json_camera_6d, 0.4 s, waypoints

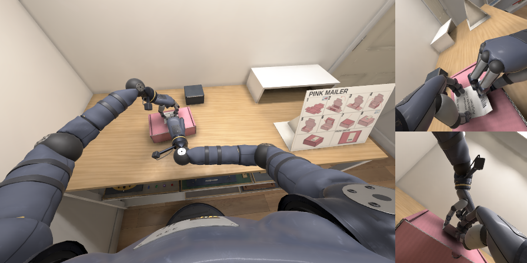R -131 -46 666, -21 -23 95, -17 -95 -27, 0, tips 14 41 123, 22 52 125, 6 52 124, -10 43 56, -22 42 51. L -148 -91 709, 1 58 82, -90 36 -24, 42, tips 15 -17 124, 23 -74 125, 6 -74 125, -10 -41 66, -21 -39 59. Base. Head -10 55. Camera 1412, 0 -58 -81
{"right": {"position": [-0.131, -0.046, 0.666], "rotation": [-0.962, 0.222, -0.160, -0.174, -0.947, -0.269], "gripper": 0.000, "thumb": [0.014, 0.041, 0.123], "index": [0.022, 0.052, 0.125], "middle": [0.006, 0.052, 0.124], "ring": [-0.010, 0.043, 0.056], "little": [-0.022, 0.042, 0.051]}, "left": {"position": [-0.148, -0.091, 0.709], "rotation": [0.433, 0.734, -0.523, -0.901, 0.358, -0.243], "gripper": 0.042, "thumb": [0.015, -0.017, 0.124], "index": [0.023, -0.074, 0.125], "middle": [0.006, -0.074, 0.125], "ring": [-0.010, -0.041, 0.066], "little": [-0.021, -0.039, 0.059]}, "base": [0.000, 0.000, 0.000], "head": [-0.176, 0.951]}

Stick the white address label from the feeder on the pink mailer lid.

{"right": {"position": [-0.131, -0.047, 0.665], "rotation": [-0.962, 0.223, -0.161, -0.174, -0.947, -0.271], "gripper": 0.000, "thumb": [0.015, 0.041, 0.123], "index": [0.022, 0.053, 0.125], "middle": [0.006, 0.052, 0.125], "ring": [-0.010, 0.042, 0.056], "little": [-0.021, 0.041, 0.052]}, "left": {"position": [-0.149, -0.087, 0.713], "rotation": [0.431, 0.734, -0.525, -0.902, 0.364, -0.231], "gripper": 0.026, "thumb": [0.015, -0.027, 0.123], "index": [0.023, -0.069, 0.124], "middle": [0.007, -0.070, 0.124], "ring": [-0.010, -0.041, 0.061], "little": [-0.020, -0.039, 0.054]}, "base": [0.000, 0.000, 0.000], "head": [-0.176, 0.951]}
